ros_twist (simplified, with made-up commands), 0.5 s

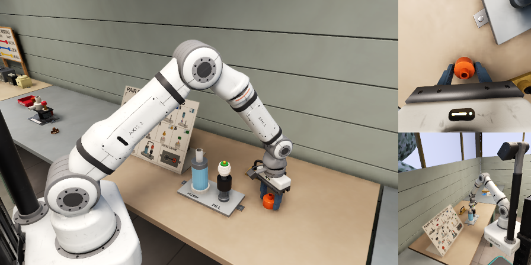R 623 -71 19, -1 1 -100, -5 100 1, 52. Base. Camera 97 -591 679, 40 78 -48, 88 -46 -3

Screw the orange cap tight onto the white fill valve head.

twist: {linear: {x: 0.000, y: 0.000, z: 0.026}, angular: {x: 0.00, y: -0.01, z: 0.10}}
gripper: {position: 0.041}
cmd_vel: {linear: {x: 0.000, y: 0.000}, angular: {z: 0.000}}
